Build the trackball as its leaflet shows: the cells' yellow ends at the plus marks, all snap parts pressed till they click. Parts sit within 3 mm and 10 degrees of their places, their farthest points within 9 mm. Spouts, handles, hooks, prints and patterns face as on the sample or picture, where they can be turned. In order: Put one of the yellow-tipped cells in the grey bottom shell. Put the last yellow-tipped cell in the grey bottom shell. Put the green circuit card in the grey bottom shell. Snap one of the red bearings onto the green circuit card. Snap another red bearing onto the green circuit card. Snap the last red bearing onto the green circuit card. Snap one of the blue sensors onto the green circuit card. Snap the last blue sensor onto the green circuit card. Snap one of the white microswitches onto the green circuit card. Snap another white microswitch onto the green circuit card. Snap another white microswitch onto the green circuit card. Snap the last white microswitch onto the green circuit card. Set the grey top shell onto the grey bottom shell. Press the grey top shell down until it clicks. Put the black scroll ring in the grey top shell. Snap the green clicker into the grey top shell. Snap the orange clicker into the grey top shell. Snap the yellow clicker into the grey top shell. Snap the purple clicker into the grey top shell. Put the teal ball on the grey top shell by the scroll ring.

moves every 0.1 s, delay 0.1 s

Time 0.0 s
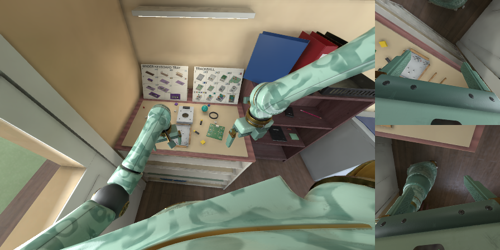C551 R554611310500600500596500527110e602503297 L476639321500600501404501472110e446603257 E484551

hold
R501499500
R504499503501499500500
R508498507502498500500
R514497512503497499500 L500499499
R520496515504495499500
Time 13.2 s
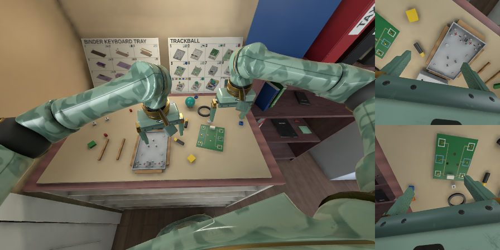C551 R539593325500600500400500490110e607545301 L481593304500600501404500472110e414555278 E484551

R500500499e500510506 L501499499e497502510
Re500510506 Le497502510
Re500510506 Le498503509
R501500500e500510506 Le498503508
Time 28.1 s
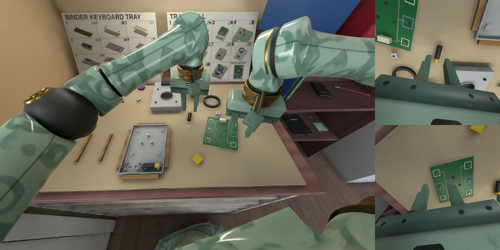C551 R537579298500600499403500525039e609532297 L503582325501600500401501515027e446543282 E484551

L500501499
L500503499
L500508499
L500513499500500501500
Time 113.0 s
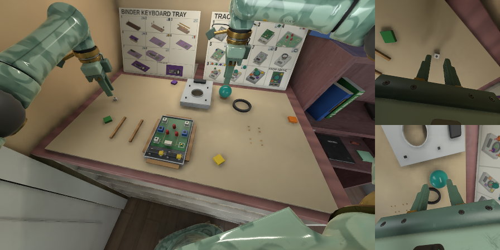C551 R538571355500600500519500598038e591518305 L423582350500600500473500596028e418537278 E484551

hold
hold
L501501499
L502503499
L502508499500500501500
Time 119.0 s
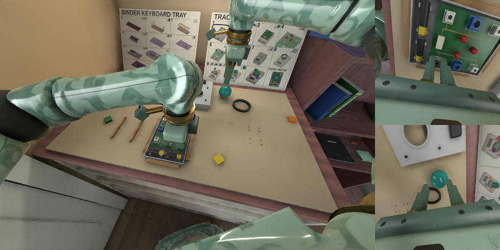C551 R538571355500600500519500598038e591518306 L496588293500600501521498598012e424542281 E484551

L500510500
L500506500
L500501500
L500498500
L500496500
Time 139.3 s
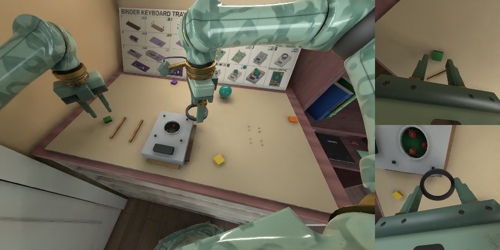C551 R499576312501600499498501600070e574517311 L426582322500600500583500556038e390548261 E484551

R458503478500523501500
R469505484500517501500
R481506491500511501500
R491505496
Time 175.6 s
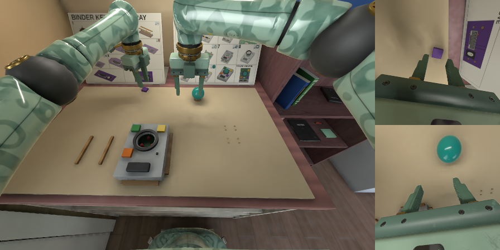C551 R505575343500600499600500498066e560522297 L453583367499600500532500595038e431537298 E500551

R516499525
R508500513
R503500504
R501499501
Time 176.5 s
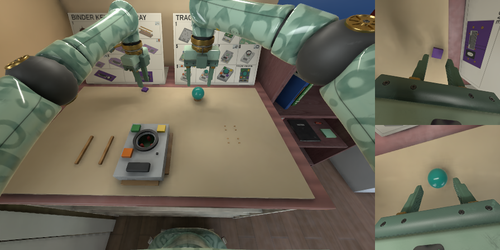C551 R511575352500600499600500498066e558524297 L453583367499600500532500595038e431537298 E500551

L500508499
L500512499
L500514499
R500499499 L500514499
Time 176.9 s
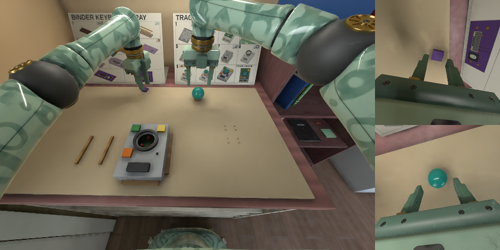C551 R511575352500600499600500498066e558524297 L453588367499600500532500595038e430540298 E500551

L500509500
L500504500
L500501499
L500500499
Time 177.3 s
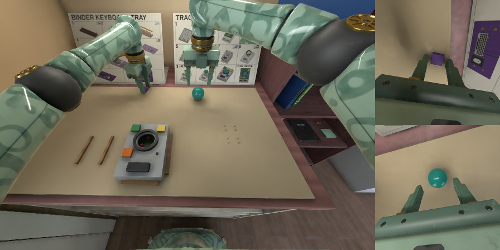C551 R511575352500600499600500498066e558524297 L453591367499600500532500595038e430542298 E500551

hold
L500499499500500500462
L500499499
hold
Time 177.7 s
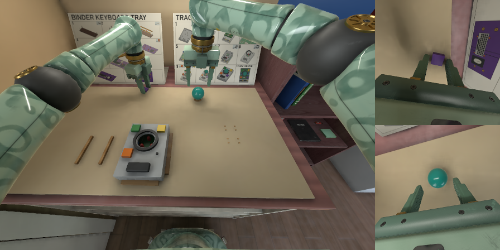C551 R511575352500600499600500498066e558524297 L453591367499600500532500595024e430542298 E500551

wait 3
L500496500
L501491498
L502482493
L504473486500499500500
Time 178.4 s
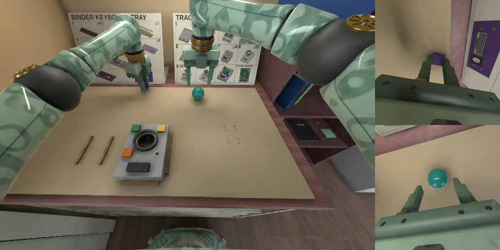C551 R511575352500600499600500498066e558524297 L453588366499600500532500595024e428540298 E500551

L510469472500497500500
L514472459499496500500e463487491
L515482451498495499500e464487489
L517492447498495499500
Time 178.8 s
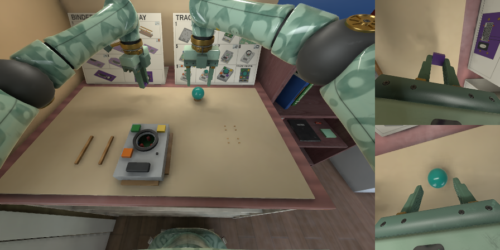C551 R511574352500600499600500498066e558523297 L457576353499600502528499596024e413535294 E500551

L518497446498495500500
L517500446498495500500
L517500447499494500500
L518500447499494500500
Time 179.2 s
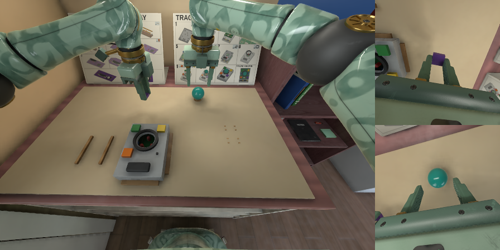C551 R511575352500600499600500498066e558524297 L465575330499600501520499598024e404531290 E500551

L518499447499495499500
L518499447498495499500
L518500448498494500500
L518500448499494500500
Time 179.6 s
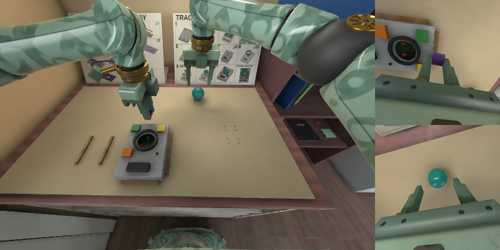C551 R511575352500600499600500498066e558524297 L472575307500600501512499599024e402526288 E500551

L517501449500495500500e510491503
L516503453499496500500e513493505
L512505465499497500500
L508506478499498500500
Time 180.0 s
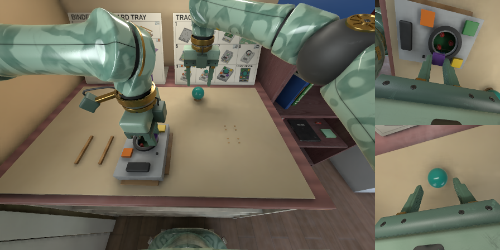C551 R511574352500600499600500498066e558523297 L479576286500600501505499600024e406522289 E500551

L504505489
hold
hold
hold
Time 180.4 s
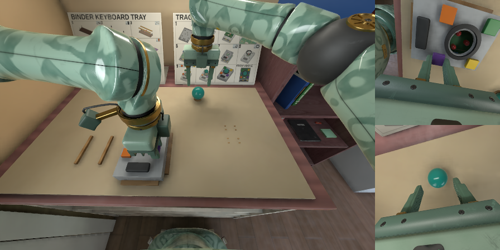C551 R511574352500600499600500498066e558523297 L480578282500600500504500600024e408522290 E500551

hold
L500500499
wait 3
L501500499500499500500
L501501499
L501502499
L501504499
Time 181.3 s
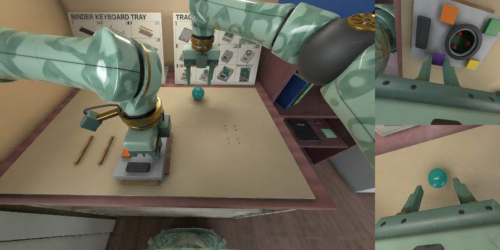C551 R511574352500600499600500498066e558523297 L480578282500600500503500600024e408522290 E500551

L500504499
L500504500
L500504500
L500504499
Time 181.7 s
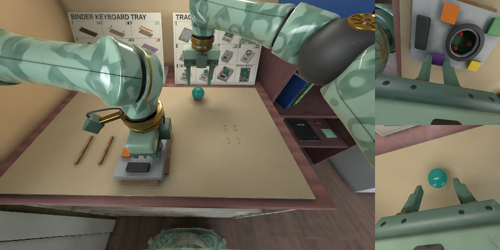C551 R511574352500600499600500498066e558523297 L481581282500600500503500600024e408524291 E500551

L500504499
L500504500
L500507500
L500510500
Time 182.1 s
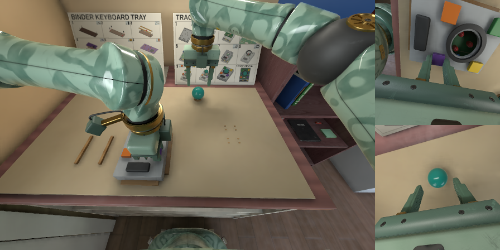C551 R511574352500600499600500498066e558523298 L481582282500600501503499600024e408525291 E500551

L500511500
L500511500
hold
L500510500
L500505500
L500500499
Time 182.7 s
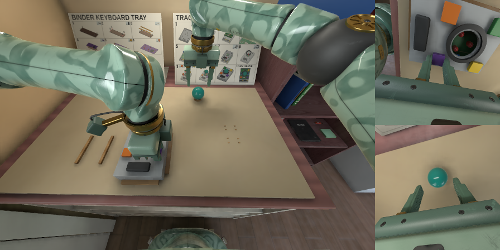C551 R511574352500600499600500498066e558524298 L481582283500600501503499600024e408525291 E500551

L500497499
L500495500
hold
L500497499501500500500
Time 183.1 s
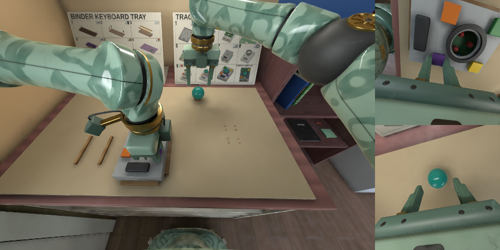C551 R511574352500600499600500498066e558523297 L480581282500600500503500600024e408524290 E500551

hold
hold
R500501499 L500499500
R500504499 L500500500
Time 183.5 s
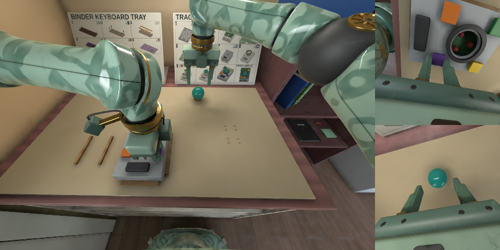C551 R511574352500600499600500498066e558523297 L481581282501600501503499600024e408524290 E500551

R500511499 L500501500
R501517499 L500501499
R501519499
R500518499
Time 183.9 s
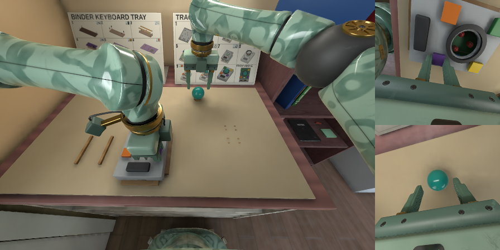C551 R511580352500600499600500498066e559527298 L481582282500600501503499600024e408524291 E500551

R499512499
R500507499
hold
hold
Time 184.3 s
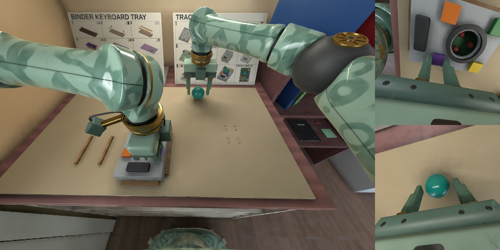C551 R511585352500600499600500498066e560529298 L481582282500600501503499600024e408524291 E500551

R500499499500500499460 L500499499500500500510
R500499500500501499460 L500499499500500500504
R499499500500501500460
R500499499500500500490
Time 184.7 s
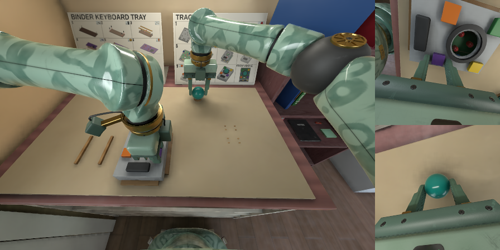C551 R511585352501600499600499497051e559529298 L481582282500600501503499600028e408524291 E500551

R500499499500500500490
R500499500500500500490
hold
hold
hold
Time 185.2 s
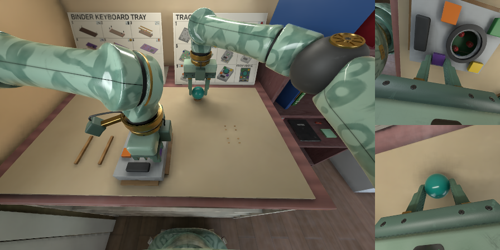C551 R511585352501600499600499497051e559529298 L481582282500600501503499600028e408524291 E500551

hold
L500497500
L500494500
R500496499 L500489499
R500491499 L499485500
R498481496 L494487504
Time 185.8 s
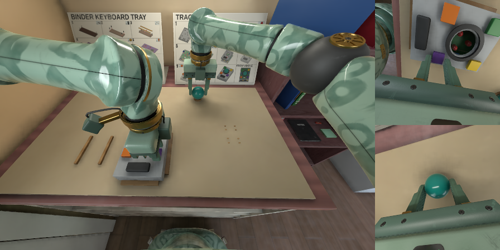C551 R511584352501600499600499497051e559528298 L480578282500600501503499600028e408521289 E500551

R494473491 L486492510
R486470480 L475496520
R477472468 L465499528
R472481460 L460500531500500500500
